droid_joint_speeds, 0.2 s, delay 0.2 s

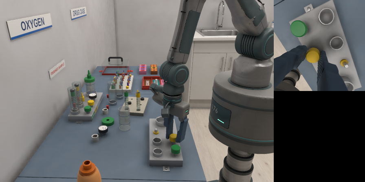R joints -15 38 127 0 15 163, 435 105 60, 0 0 -100, 53 -85 0, 31. Torso joints 239. Base. Camera 722 763 549, -22 -89 -40, -97 24 -2

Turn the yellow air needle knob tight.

[-0.01, 0.00, -0.01, -0.01, 0.00, -0.15, 0.55, 0.000, 0.000, 0.000, 0.00]
